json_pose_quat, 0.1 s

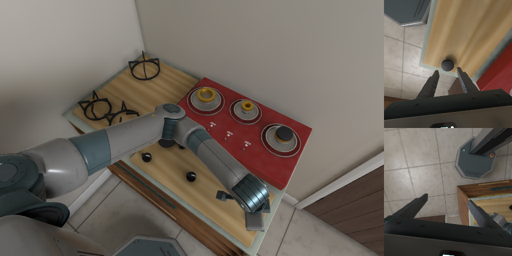R 360 -357 296, -1 0 -100, 0 100 0, 128. L 521 -92 69, 22 -21 -95, 70 71 0, 58. Base. Camera 256 -64 827, 36 43 -83, 77 -64 0
{"right": {"position": [0.360, -0.357, 0.296], "rotation": [0.003, 0.001, -1.000, 0.000], "gripper": 0.128}, "left": {"position": [0.521, -0.092, 0.069], "rotation": [0.142, 0.375, 0.914, -0.058], "gripper": 0.058}, "base": [0.000, 0.000, 0.000]}

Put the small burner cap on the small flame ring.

{"left": {"position": [0.520, -0.092, 0.046]}}
